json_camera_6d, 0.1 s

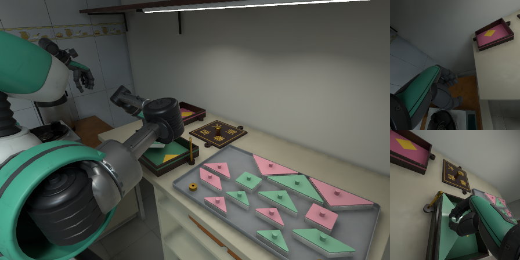R -171 21 964, 5 89 46, 95 -18 25, 5, tips 15 35 124, 24 55 126, 6 55 125, -10 42 58, -22 41 52. L -503 -193 1038, 4 89 46, -39 44 -81, 36, tips 15 -22 125, 21 -72 126, 4 -73 125, -12 -73 122, -27 -75 109. Base. Camera 529, -3 -89 -46
{"right": {"position": [-0.171, 0.021, 0.964], "rotation": [-0.303, -0.426, 0.852, 0.952, -0.183, 0.247], "gripper": 0.005, "thumb": [0.015, 0.035, 0.124], "index": [0.024, 0.055, 0.126], "middle": [0.006, 0.055, 0.125], "ring": [-0.010, 0.042, 0.058], "little": [-0.022, 0.041, 0.052]}, "left": {"position": [-0.503, -0.193, 1.038], "rotation": [0.921, 0.143, -0.361, -0.386, 0.438, -0.812], "gripper": 0.036, "thumb": [0.015, -0.022, 0.125], "index": [0.021, -0.072, 0.126], "middle": [0.004, -0.073, 0.125], "ring": [-0.012, -0.073, 0.122], "little": [-0.027, -0.075, 0.109]}, "base": [0.000, 0.000, 0.000]}

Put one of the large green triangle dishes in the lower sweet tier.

{"right": {"position": [-0.171, 0.031, 0.971], "rotation": [-0.306, -0.423, 0.853, 0.951, -0.184, 0.249], "gripper": 0.000, "thumb": [0.016, 0.041, 0.122], "index": [0.023, 0.051, 0.124], "middle": [0.006, 0.053, 0.124], "ring": [-0.011, 0.042, 0.058], "little": [-0.021, 0.041, 0.053]}, "left": {"position": [-0.503, -0.194, 1.038], "rotation": [0.921, 0.143, -0.361, -0.386, 0.438, -0.812], "gripper": 0.036, "thumb": [0.015, -0.022, 0.124], "index": [0.021, -0.072, 0.126], "middle": [0.004, -0.073, 0.125], "ring": [-0.012, -0.073, 0.122], "little": [-0.027, -0.075, 0.109]}, "base": [0.000, 0.000, 0.000]}
